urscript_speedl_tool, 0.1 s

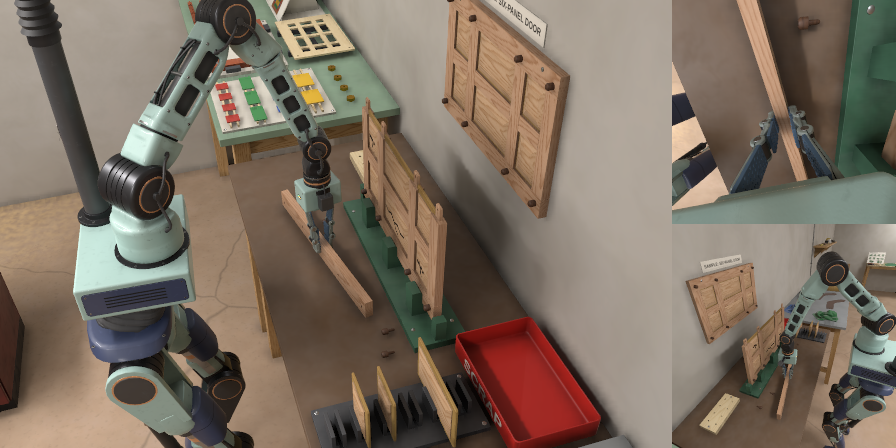R -85 1129 1366, 1 100 -3, 90 0 43, 18. Base. Camera 1953, -3 62 79, 100 5 0

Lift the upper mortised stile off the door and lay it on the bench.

speedl(in_tool([0.000, 0.003, 0.002, 0.00, 0.00, 0.00]), a=5)
rq_move(187)
set_base([0.000, 0.000, 0.00])
